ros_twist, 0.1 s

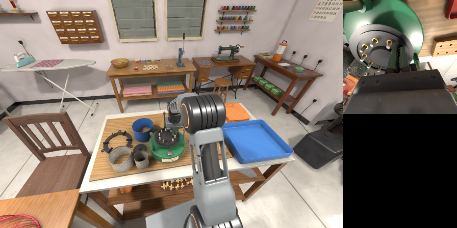R 532 -44 144, 0 0 -100, -14 -99 0, 6. Base. Camera 21 140 744, 73 -24 -64, -31 -95 0

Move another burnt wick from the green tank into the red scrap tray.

twist: {linear: {x: 0.000, y: 0.000, z: 0.060}, angular: {x: 0.00, y: 0.00, z: 0.00}}
gripper: {position: 0.000}
cmd_vel: {linear: {x: 0.000, y: 0.000}, angular: {z: 0.00}}
